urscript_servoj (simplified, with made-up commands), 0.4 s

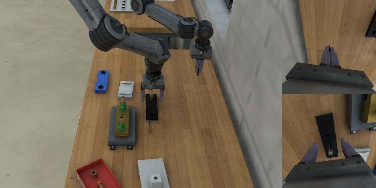R joints 47 0 -109 69 -55 -33 23, 280 37 58, 0 0 -100, -73 -68 0, 75. L joints -9 0 -3 99 41 -89 89, 360 281 142, 0 0 -100, -80 -60 0, 5. Torso joints 731. Base. Camera 991 -834 963, -53 59 -62, 73 68 2
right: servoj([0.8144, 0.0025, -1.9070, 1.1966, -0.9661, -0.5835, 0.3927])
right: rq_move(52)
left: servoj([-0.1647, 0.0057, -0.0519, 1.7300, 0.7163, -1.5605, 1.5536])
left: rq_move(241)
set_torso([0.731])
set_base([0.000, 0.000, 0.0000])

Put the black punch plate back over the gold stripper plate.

right: servoj([0.7702, -0.0363, -1.9404, 1.0664, -0.8806, -0.5453, 0.3105])
left: servoj([-0.1647, 0.0063, -0.0528, 1.7302, 0.7167, -1.5610, 1.5543])
left: rq_move(255)
set_base([0.000, 0.000, 0.0002])
